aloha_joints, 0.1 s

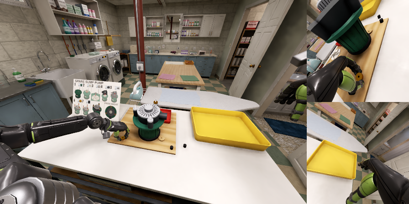R joints 118 43 -93 83 -96 81 -138, 578 -238 1209, -1 0 -100, 100 -4 -1, 96, tips 15 -12 123, 21 106 124, 4 106 125, -13 107 122, -28 104 102. L joints 105 97 -125 114 84 -35 -8, 379 405 887, 0 0 -100, -91 41 0, 19, tips 16 -29 124, 24 -62 125, 6 -63 125, -10 -43 56, -22 -42 51. Torso joints 435. Base. Camera 101 42 1424, 74 39 -55, 47 -88 0
[1.826, 1.694, -2.185, 1.998, 1.473, -0.617, -0.131, 0.20, 0.016, -0.029, 0.124, 0.024, -0.062, 0.125, 0.006, -0.063, 0.125, -0.010, -0.043, 0.056, -0.022, -0.042, 0.051, 2.066, 0.757, -1.632, 1.455, -1.676, 1.415, -2.402, 1.00, 0.015, -0.012, 0.123, 0.021, 0.106, 0.124, 0.004, 0.106, 0.125, -0.013, 0.107, 0.122, -0.028, 0.104, 0.102, 0.435, 0.000, 0.000, 0.000]

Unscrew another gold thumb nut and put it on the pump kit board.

[1.825, 1.695, -2.186, 1.999, 1.472, -0.617, -0.130, 0.32, 0.016, -0.021, 0.124, 0.024, -0.070, 0.125, 0.006, -0.071, 0.125, -0.010, -0.043, 0.056, -0.021, -0.041, 0.052, 2.067, 0.757, -1.632, 1.456, -1.676, 1.415, -2.401, 1.00, 0.015, -0.012, 0.123, 0.021, 0.106, 0.124, 0.004, 0.106, 0.125, -0.013, 0.107, 0.122, -0.028, 0.104, 0.102, 0.435, 0.000, 0.000, 0.000]
